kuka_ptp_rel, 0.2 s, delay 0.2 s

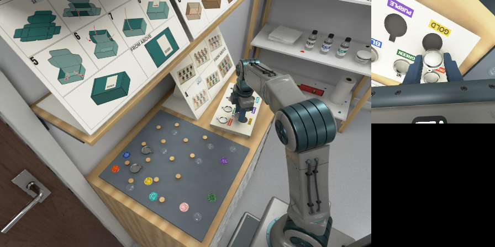R joints -1 17 -48 101 14 67 87, 417 -282 56, 0 0 -100, -66 75 0, 36. Torso joints 335. Base. Camera 219 368 763, 38 -53 -76, -83 -56 -4

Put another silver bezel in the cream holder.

PTP_REL {A1 0.18, A2 -0.01, A3 -0.57, A4 0.21, A5 0.17, A6 -0.02, A7 1.53}
GRIP(26.3)
